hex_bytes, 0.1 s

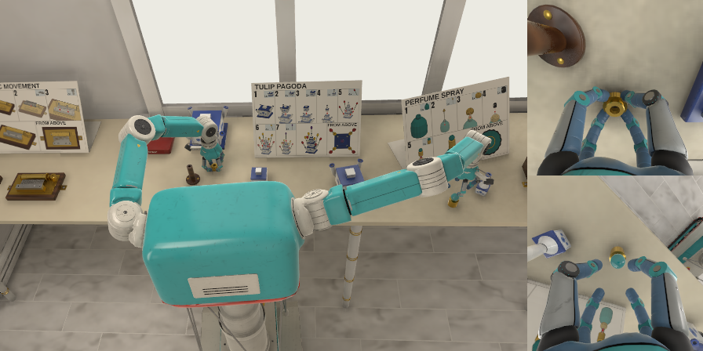R 585 1334 1047, -1 100 2, -99 -1 14, 51, tips 0 -32 123, 32 0 123, 0 32 123, -32 0 123. L -295 1418 1265, 0 100 -2, -66 1 75, 26, tips 0 20 123, 20 0 123, 0 -20 123, -20 0 122. Base. Camera 1431, -5 76 65, 100 7 0

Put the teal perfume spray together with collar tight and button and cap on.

8008008008008008009808008008008008008008008008008008008008027FE7B7800800800EB4800800800800800800800800800800800800800800800
